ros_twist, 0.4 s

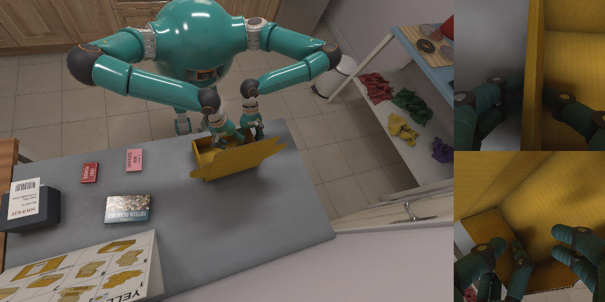R 524 -4 102, 24 38 -89, -48 -75 -45, 44, tips 0 -32 146, 12 30 147, -12 30 147. L 512 101 30, 55 3 -84, 4 -100 -1, 12, tips 0 19 144, 12 -10 144, -12 -10 144. Base. Camera 810 -226 798, -35 26 -90, 31 94 15

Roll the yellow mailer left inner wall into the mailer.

right_twist: {linear: {x: 0.039, y: 0.178, z: 0.081}, angular: {x: 0.67, y: -0.44, z: -0.01}}
right_gripper: {position: 0.044}
right_thumb: {thumb_x: 0.000, thumb_y: 0.000, thumb_z: 0.000}
right_index: {index_x: 0.000, index_y: 0.000, index_z: 0.000}
right_middle: {middle_x: 0.000, middle_y: 0.000, middle_z: 0.000}
left_twist: {linear: {x: 0.002, y: -0.001, z: 0.001}, angular: {x: 0.00, y: 0.00, z: 0.00}}
left_gripper: {position: 0.000}
left_thumb: {thumb_x: 0.000, thumb_y: 0.003, thumb_z: 0.000}
left_index: {index_x: 0.000, index_y: -0.003, index_z: 0.000}
left_middle: {middle_x: 0.000, middle_y: -0.003, middle_z: 0.003}
cmd_vel: {linear: {x: 0.000, y: 0.000}, angular: {z: 0.000}}
